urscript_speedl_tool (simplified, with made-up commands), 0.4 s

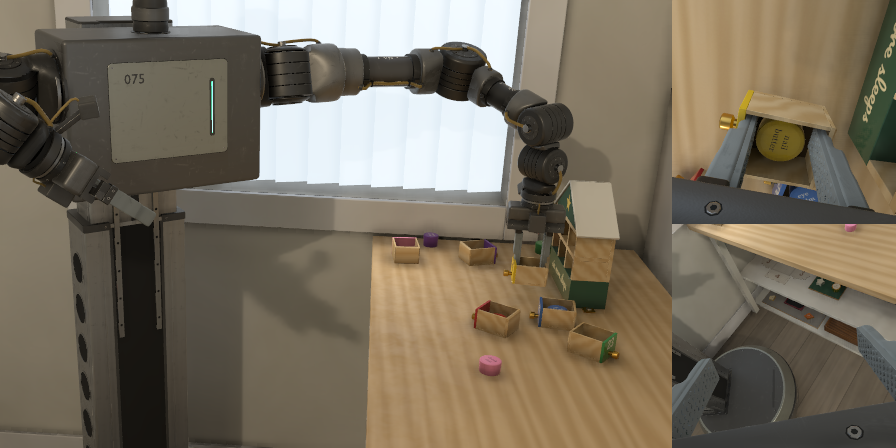R -281 364 1117, 60 62 51, 64 1 -77, 110. L 421 610 1597, 0 100 0, 99 0 -13, 42. Base. Camera 693, 1 32 95, 100 -4 0

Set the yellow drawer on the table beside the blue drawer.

right: speedl(in_tool([0.000, 0.000, 0.000, 0.00, 0.00, 0.00]), a=5)
right: rq_move(0)
left: speedl(in_tool([0.002, 0.001, 0.096, 0.00, 0.00, 0.00]), a=5)
left: rq_move(131)
set_base([0.000, 0.000, 0.000])
